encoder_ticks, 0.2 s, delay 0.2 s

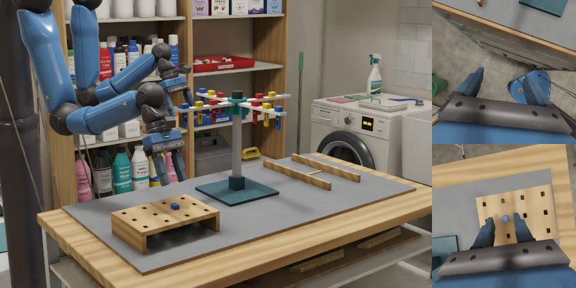R joints 22 10 104 -10 -89 -159, 527 -432 149, 31 -30 -90, -70 -72 0, 42. L joints 4 -8 135 11 -105 143, 422 196 197, 36 -16 -92, -60 -80 -9, 84. Torso joints 825. Base. Camera 843 -1802 612, -14 96 -26, 99 15 0
2293,2160,3227,1939,1032,237,42,2090,1954,3579,2173,849,3679,84,825,0,0,2048

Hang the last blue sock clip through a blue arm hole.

2298,2161,3156,1940,1096,249,42,2089,1954,3579,2173,849,3679,84,825,0,0,2048
